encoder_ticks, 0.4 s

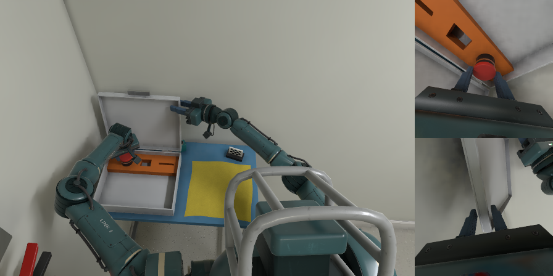R joints 72 -3 -57 51 79 -26 -19, 686 167 268, 56 80 -20, -80 58 11, 32. L joints 99 44 -121 67 -88 58 -131, 617 386 77, 28 13 -95, -41 91 0, 48. Torso joints 371. Base. Camera -86 160 1034, 62 -9 -78, -11 -99 3
2863,2012,1396,2623,2948,1754,1835,32,3170,2548,677,2810,1046,2708,560,48,371,0,0,2048

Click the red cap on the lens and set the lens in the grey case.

2863,2013,1395,2623,2947,1754,1835,32,3158,2546,676,2806,1042,2696,563,38,371,0,0,2048
